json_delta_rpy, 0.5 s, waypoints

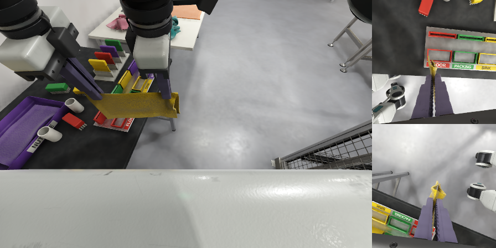R 390 54 201, 10 0 -99, -99 -2 -10, 6. L 385 244 203, 11 0 -99, 99 2 11, 5. Base. Head 0 60. Camera 137 0 465, 50 0 -87, 0 -100 0

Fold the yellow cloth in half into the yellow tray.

{"right": {"position": {"x": -0.2, "y": 0.0, "z": 0.0}, "rotation": {"roll": -0.1, "pitch": 0.0, "yaw": 0.0}, "grip": 0.06}, "left": {"position": {"x": -0.3, "y": 0.3, "z": 0.1}, "grip": 0.03}, "base": {"forward": 10.0, "left": 1.2, "turn_left": 13.5}}
